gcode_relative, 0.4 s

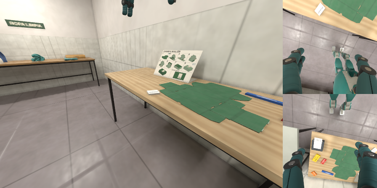R 435 -167 415, 0 0 -100, 0 100 0, 126, tips 0 -75 146, 12 74 147, -12 74 147. L 461 260 394, 0 0 -100, 0 -100 0, 126, tips 0 75 145, 12 -74 147, -12 -74 147. Base. Head 38 26. Camera 179 56 282, 71 55 -44, 62 -79 0

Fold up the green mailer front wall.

M100 (base) 32.6 32.2 -2.1
